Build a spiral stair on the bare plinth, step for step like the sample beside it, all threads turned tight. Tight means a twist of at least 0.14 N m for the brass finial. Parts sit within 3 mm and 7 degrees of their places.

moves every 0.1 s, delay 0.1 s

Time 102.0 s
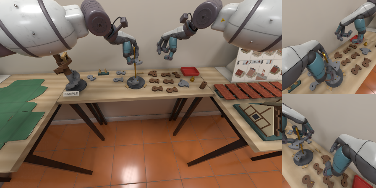C548 R529565384472595489461500592027t524525633i525591635m509554593e641524291 L489571374530595491469500405018t524468633i525415635m509445580e365530296

L501544500e499518500
L501540500e498518499
L500534500e500516500
L500525500
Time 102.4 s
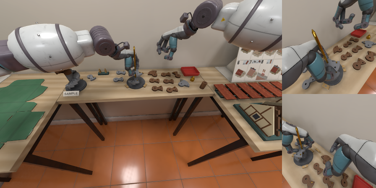C548 R529565384472595489461500592027t524525633i525591635m509554593e641524291 L489589374530595491469500405018t524468633i525415635m509445580e365537296

L500517500
L500509500
L500504500
L501502500
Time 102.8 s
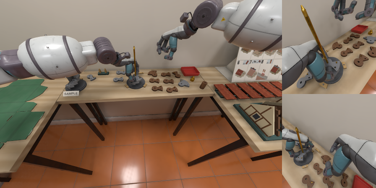C548 R529564384472595489461500592027t524525633i525591635m509554593e641524291 L489595374530595491469501405018t524468633i525415635m509445580e365540296

hold
Lt501496499i501504499m500500501
Li501505499m501500500
Lt501495499i501506498m500500499
Lt500497499i500503499m500500499
L500500500t499500500i499500500m499500500
Lt500501500i500499500
Li500499500
Lt500501500i500499500
Lt500502500i500499500
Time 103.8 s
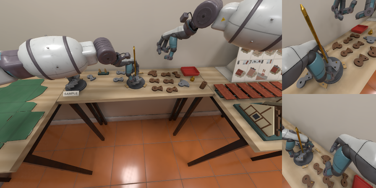C548 R529565384472595489461500592027t524525633i525591635m509554593e641524291 L489595374530595491469501405020t524470633i525414635m508445580e365540296

Lt500506501i499495500
Lt500506501
Lt500504500i500497500
hold
L499495500
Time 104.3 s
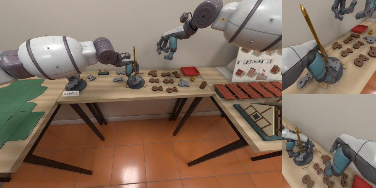C548 R529565384472595489461500592027t524525633i525591635m509554593e641524291 L489595375530595491469501405028t524475633i525409635m508445580e365540296

L496487501
L482484505500497500500t500499500m500501504
L466488509500492500500m500500507e483491484
L459497509500487500500m500500508e481494481
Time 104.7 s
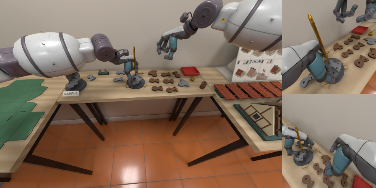C548 R529565384472595489461499592027t524525633i525591635m509554593e641524291 L484590376531595492472501404027t524475633i525409635m508446583e361537292

L463505506501483501500m500500507
L469510504501481501500m500500505
L473511503501481501500m500500503
L474510503500481502500m500500502
